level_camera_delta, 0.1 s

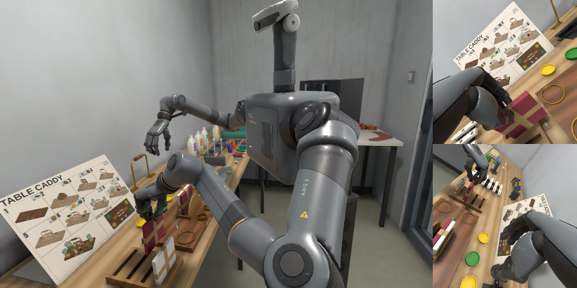R -260 270 918, 0 100 0, -51 0 -86, 50, tips 17 14 124, 27 80 125, 6 81 125, -16 80 121. L -221 376 579, -16 99 3, 93 17 -33, 7, tips 16 -33 124, 24 -57 125, 6 -56 125, -13 -42 57. Base. Camera 545, -2 27 96, 100 6 0

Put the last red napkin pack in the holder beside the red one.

R500500500500500500501t500499500i500501500m500501500r500500500 L505474548500492500493t502488496i499506498m500505498r500501501
